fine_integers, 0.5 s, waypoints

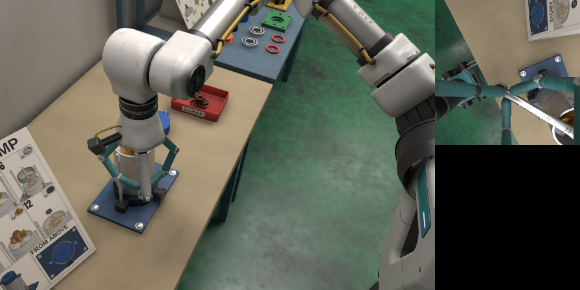R 526 11 947, -6 9 -99, 51 -85 -11, 10, tips 0 -11 166, 11 4 167, -11 4 167. Base. Camera 328 430 1573, 12 -69 -71, -95 -29 12
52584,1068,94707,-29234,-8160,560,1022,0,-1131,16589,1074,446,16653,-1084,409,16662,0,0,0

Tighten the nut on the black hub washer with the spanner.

54321,1969,94691,-29703,-6098,299,0,0,-1226,16682,532,433,16366,-479,337,16313,1,-4,1
